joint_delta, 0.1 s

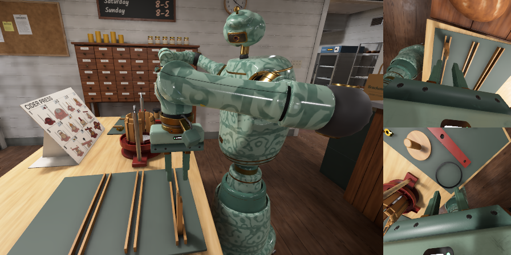R joints 137 64 -116 117 -107 109 -130, 420 -308 230, 0 1 -100, -59 -81 -1, 34. L joints 137 85 -121 110 -123 117 -104, 398 459 180, 0 -2 -100, 100 2 0, 26. Torso joints 299. Base. Camera 417 832 442, -13 -93 -36, -99 13 2

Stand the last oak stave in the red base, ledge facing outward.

R501500500501499501500500 L482511495498492479513500 B500500500
